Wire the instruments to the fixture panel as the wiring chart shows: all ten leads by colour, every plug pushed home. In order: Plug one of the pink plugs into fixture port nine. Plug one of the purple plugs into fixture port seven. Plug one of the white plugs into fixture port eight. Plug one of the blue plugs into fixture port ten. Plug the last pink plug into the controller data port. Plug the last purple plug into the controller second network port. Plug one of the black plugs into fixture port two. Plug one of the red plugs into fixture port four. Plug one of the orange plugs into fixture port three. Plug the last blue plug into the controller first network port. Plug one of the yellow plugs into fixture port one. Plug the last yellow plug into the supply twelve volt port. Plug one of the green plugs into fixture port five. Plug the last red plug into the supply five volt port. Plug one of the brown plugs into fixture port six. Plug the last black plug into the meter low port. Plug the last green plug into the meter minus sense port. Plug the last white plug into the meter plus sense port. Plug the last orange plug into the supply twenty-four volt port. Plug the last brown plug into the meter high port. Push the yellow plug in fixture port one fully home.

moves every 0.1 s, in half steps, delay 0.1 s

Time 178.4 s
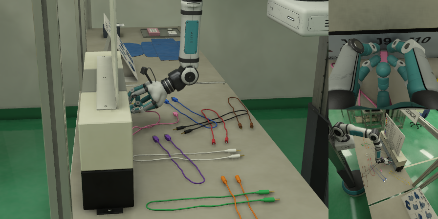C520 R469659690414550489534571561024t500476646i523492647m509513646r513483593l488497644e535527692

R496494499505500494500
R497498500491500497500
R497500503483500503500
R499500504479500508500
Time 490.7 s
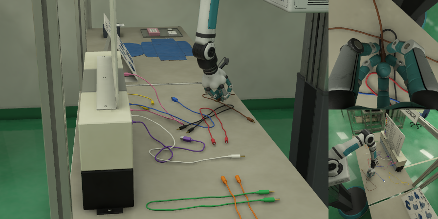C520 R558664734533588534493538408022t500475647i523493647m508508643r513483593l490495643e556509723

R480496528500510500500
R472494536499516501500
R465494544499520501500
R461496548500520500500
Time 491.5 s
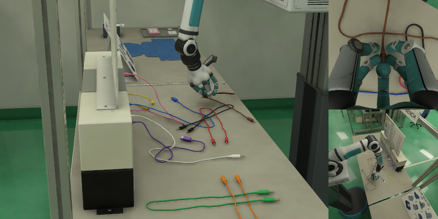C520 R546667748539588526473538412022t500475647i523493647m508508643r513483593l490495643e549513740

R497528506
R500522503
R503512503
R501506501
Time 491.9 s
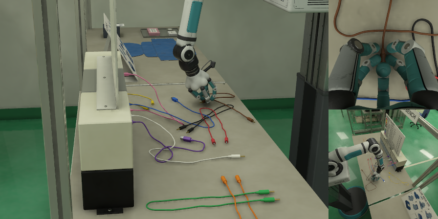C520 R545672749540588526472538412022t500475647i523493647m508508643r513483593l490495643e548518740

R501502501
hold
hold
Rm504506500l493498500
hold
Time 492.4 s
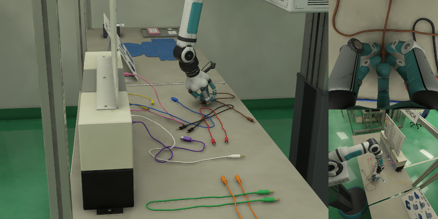C520 R545672749539588526472538412022t500475647i523493647m508508643r513483593l490495643e548519740

Rm504506500l493498500
Rm504506500l493498500
Rm503505502l495499502
Rm501502503l497500503
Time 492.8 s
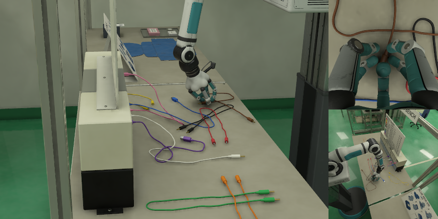C520 R545672749539588526472538412027t500475647i523493647m512515643r513483593l482493643e548519740

Rm499500502l501501502
Rm498498502l501501502
Rm496497501l503503501
Rm494497500
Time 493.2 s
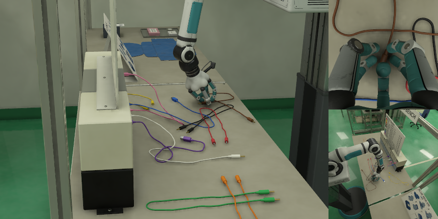C520 R545672749539588526472538412028t500475647i523493647m513515646r513483593l481493646e548518740

Rm494499501l502504501
Rm496502501l500504501
Rm500505501l498504501
R503496503m502508500l496503500
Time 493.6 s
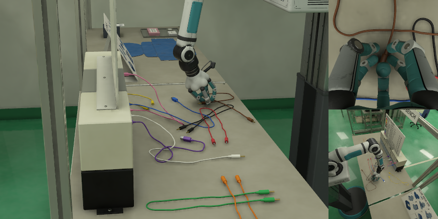C520 R545671749539588526472538412026t500475647i523493647m509514647r513483593l482494647e548518740

R503488503m503507500l494503500
R501472501m505505500l494500499
R501458499m502499500l499498500
R501448490500494500500m500497500l502497500
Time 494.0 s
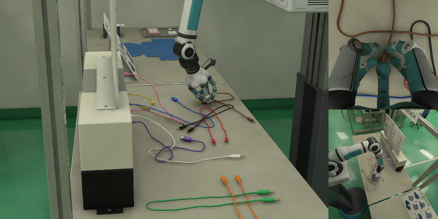C520 R545666748539588526472538412031t500475647i523493647m513520646r513483593l477496646e549513740

R499448477501484499500m499496500l503498500
R495456455504472496500
R493468434505462494500
R491480418505452494500l501500500
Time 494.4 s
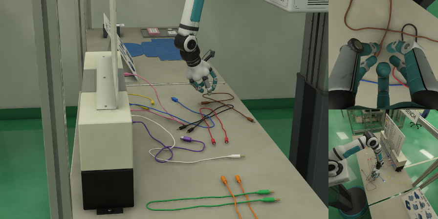C520 R544657739535587535491541409028t500475647i523493647m512517646r513483593l480494646e553506730

R492488408507444493500
R492492405508442494500
R492494405510442495500
R492492405508442497500
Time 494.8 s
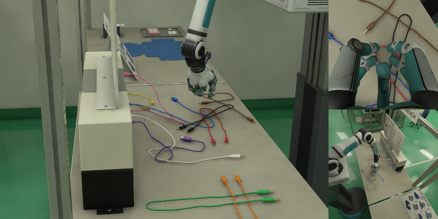C520 R541655719520583553531546417028t500475647i523493647m512516646r513483593l480494646e563510711

R494494404508442497500
R492492405508442500500
R494494407510442501500
R494492407509442503500
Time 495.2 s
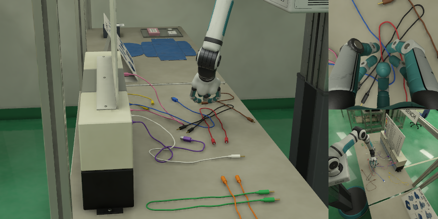C520 R539654700498579562560550438028t500475647i523493647m512516646r513483593l480494646e572514700

R494494407509442503500
R494492407509442503500
R495492408509442505500
R495492408507442507500
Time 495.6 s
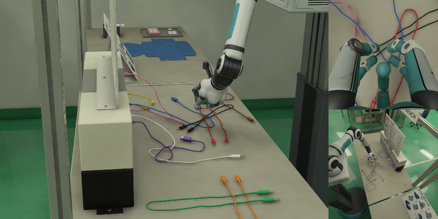C520 R537652677466573559581555478028t500475647i523493647m512516646r513483593l480494646e587520687

R494494410506442505500
R492494411505442507500
R493496414506444508500
R496510428505452507500
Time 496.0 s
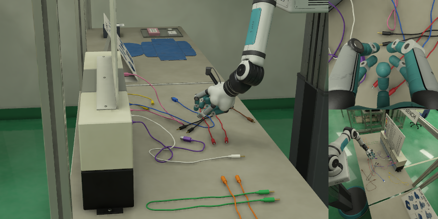C520 R534651656441568543579559516028t500475647i523493647m512516646r513483593l480494646e596524682

R498526443502462507500
R497536465500474506500
R499542483499484501500
R498536496
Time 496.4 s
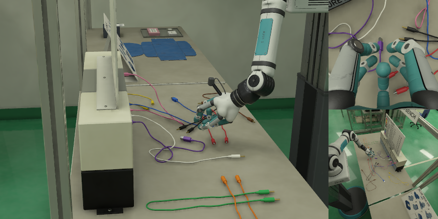C520 R533659646431566530572561533028t500475647i523493647m512516646r513483593l480494646e599533681

R501526501
R501514501
hold
hold
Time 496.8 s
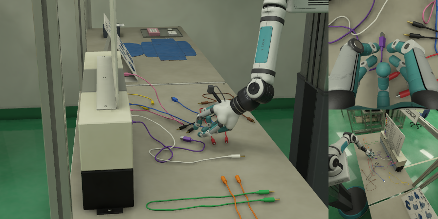C520 R533663646431566529572561533028t500475647i523493647m512516646r513483593l480494646e599537681

R502496504
hold
R499498504
R489502509500502500500
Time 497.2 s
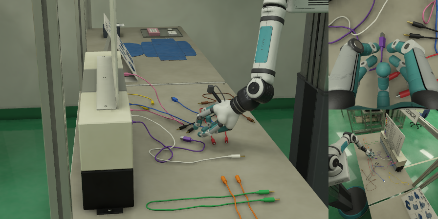C520 R533663646431566529572561533028t500475647i523493647m512516646r513483593l480494646e599537681

R476506514501504501500
R464514518500506500500
R456518521500506500500
R462522517500506500500
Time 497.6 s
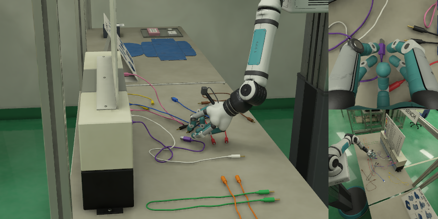C520 R527665649432566532573561531028t500475647i523493647m512516646r513483593l480494646e596540683

R478522509
R487514499
R491504489
R491498483
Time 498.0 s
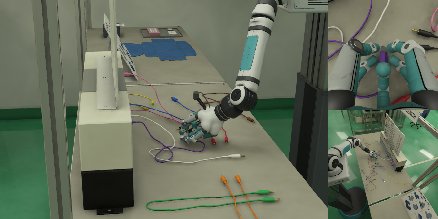C520 R521669649433566534574561529028t500475647i523493647m512516646r513483593l480494646e594549686

R492496482
R494496486
R495496490m498501500
Rm496502500
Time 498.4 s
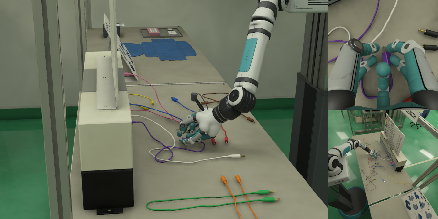C520 R519669645433566534574561529029t500475647i523493647m514515647r513483593l480494646e594554688

R500500500m494503500
Rm493504501
Rm493507501
Rm494510502
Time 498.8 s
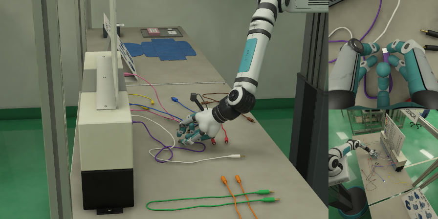C520 R519669645432566534574561529026t500475647i523493647m511513646r513483593l480494646e595555688

R507500504499494501500m495513503
R512502505499488501500m497515503
R517506508499484499500m500517504
R522510509499484499500
